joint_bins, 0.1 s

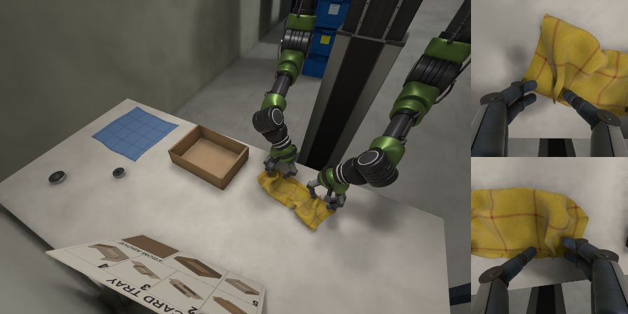R joints -11 6 73 41 -74 92, 476 -72 37, 0 -1 -100, 0 -100 1, 40, tips 0 -29 145, 12 28 147, -12 29 147. L joints -6 8 70 41 -77 87, 499 103 37, 0 0 -100, 0 -100 0, 39, tips 0 29 145, 12 -27 147, -12 -28 147. Torso joints 792. Base. Camera 968 72 693, -54 -37 -76, -55 83 -2

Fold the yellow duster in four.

128 129 125 129 130 126 80 128 128 128 128 128 128 128 128 128 128 129 125 128 130 126 81 128 128 128 128 128 128 128 128 128 128 128 128 128
